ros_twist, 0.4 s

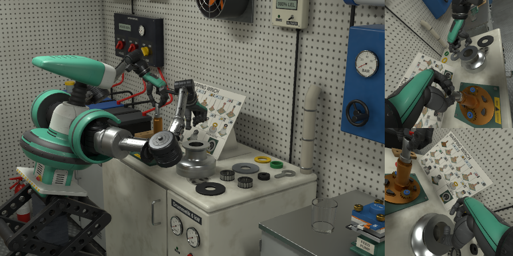R 500 -227 983, 0 -1 -100, 86 50 0, 17, tips 17 24 106, 17 70 107, 6 43 74, -10 40 66, -22 39 59. L 472 -6 1044, 2 0 -100, -63 77 -1, 10, tips 15 -33 124, 25 -59 126, 6 -59 125, -10 -43 56, -22 -42 50. Base. Camera -666 -1875 1595, 55 78 -29, 82 -58 0

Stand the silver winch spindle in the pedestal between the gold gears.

right_twist: {linear: {x: 0.000, y: 0.000, z: 0.000}, angular: {x: 0.00, y: 0.00, z: 0.00}}
right_gripper: {position: 0.017}
right_thumb: {thumb_x: 0.000, thumb_y: 0.000, thumb_z: 0.000}
right_index: {index_x: 0.000, index_y: 0.000, index_z: 0.000}
right_middle: {middle_x: 0.000, middle_y: 0.000, middle_z: 0.000}
right_ring: {ring_x: 0.000, ring_y: 0.000, ring_z: 0.000}
right_little: {little_x: 0.000, little_y: 0.000, little_z: 0.000}
left_twist: {linear: {x: -0.002, y: 0.000, z: -0.046}, angular: {x: 0.00, y: 0.00, z: 0.00}}
left_gripper: {position: 0.000}
left_thumb: {thumb_x: 0.004, thumb_y: -0.001, thumb_z: 0.001}
left_index: {index_x: -0.002, index_y: 0.003, index_z: -0.002}
left_middle: {middle_x: 0.000, middle_y: 0.000, middle_z: 0.000}
left_ring: {ring_x: 0.000, ring_y: 0.000, ring_z: 0.000}
left_little: {little_x: 0.000, little_y: 0.000, little_z: 0.000}
cmd_vel: {linear: {x: 0.000, y: 0.000}, angular: {z: 0.000}}
